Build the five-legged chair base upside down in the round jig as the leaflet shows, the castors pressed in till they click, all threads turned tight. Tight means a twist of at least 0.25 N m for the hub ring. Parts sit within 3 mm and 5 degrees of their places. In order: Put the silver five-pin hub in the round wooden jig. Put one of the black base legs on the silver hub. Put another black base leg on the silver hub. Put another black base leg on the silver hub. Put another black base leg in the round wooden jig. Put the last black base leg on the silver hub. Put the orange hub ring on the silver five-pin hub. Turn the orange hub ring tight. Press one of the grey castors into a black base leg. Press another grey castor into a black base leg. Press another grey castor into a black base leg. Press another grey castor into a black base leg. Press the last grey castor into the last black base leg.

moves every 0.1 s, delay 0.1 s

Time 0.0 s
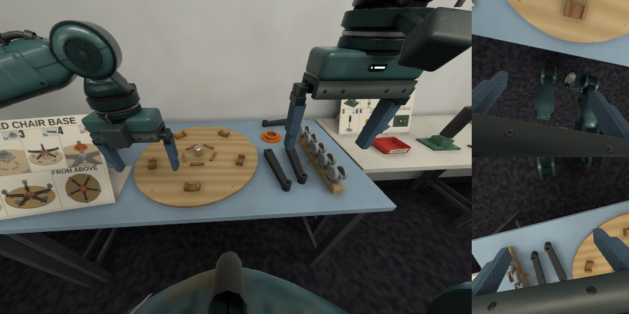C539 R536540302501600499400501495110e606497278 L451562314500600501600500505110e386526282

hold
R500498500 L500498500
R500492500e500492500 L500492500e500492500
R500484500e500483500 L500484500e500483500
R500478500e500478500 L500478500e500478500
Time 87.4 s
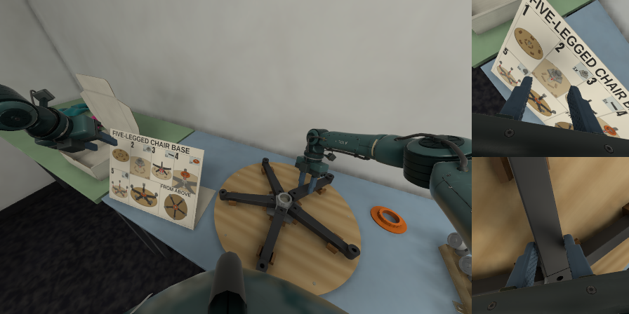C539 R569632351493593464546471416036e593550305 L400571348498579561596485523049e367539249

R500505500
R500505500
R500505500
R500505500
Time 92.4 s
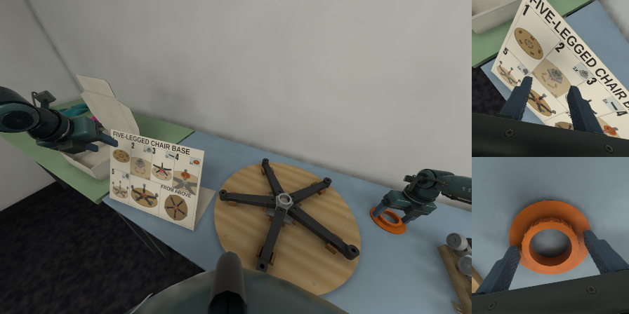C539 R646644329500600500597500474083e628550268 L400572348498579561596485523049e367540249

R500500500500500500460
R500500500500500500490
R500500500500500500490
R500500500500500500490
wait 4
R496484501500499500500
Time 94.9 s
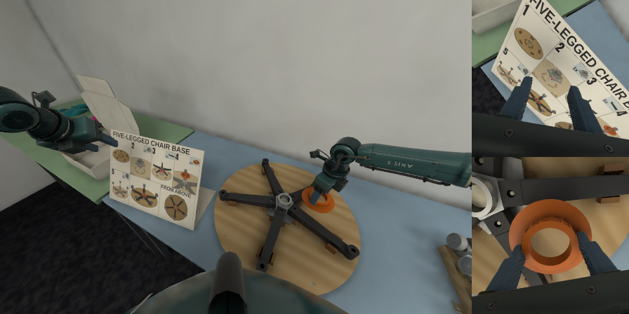C539 R569622337500600500576500565069e617545286 L400572348498579561596485523049e367540249

R449495507500482500500e466478535
R457498506500485500500e473492525
R467505503500488501500e480503517
R482508502501493501500
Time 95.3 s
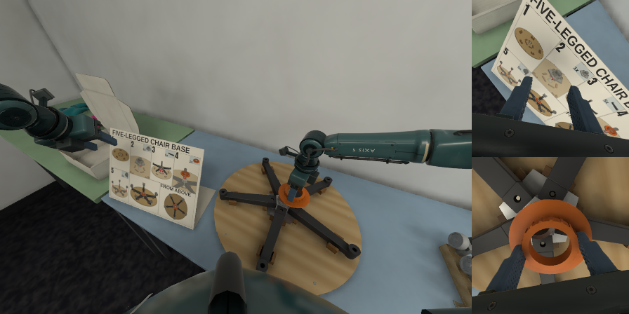C539 R549620339499600499558501582069e605538298 L400571348498579561596485523049e367539249

R494509500500498500500
R500505501
hold
hold
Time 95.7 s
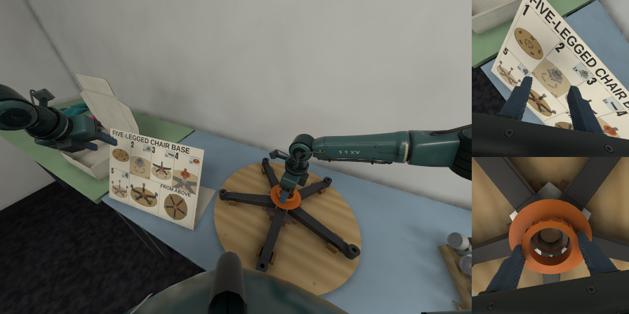C539 R546623340499600499555501584069e603540300 L400570348498579561596485523049e367539249

hold
R500500499
R501502498
R501504498
R500505499
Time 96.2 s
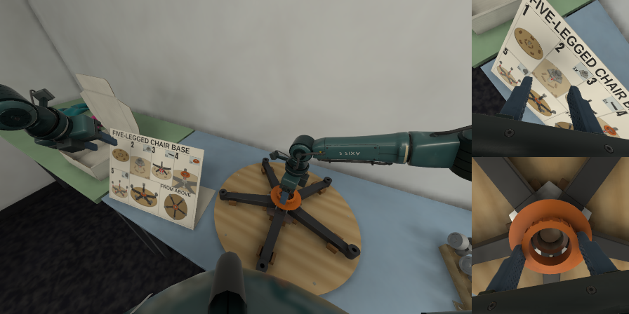C539 R546624339499600499555501584069e604540299 L400570348498579561596485523049e367539249

R500505500
R500505501
R500505501
R500506500
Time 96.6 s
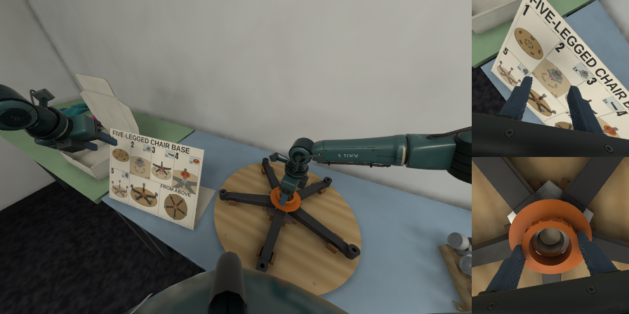C539 R546626339499600499555501584069e603541300 L400570348498579561596485523049e367539249

R500506500
R500505500
R500500500
hold
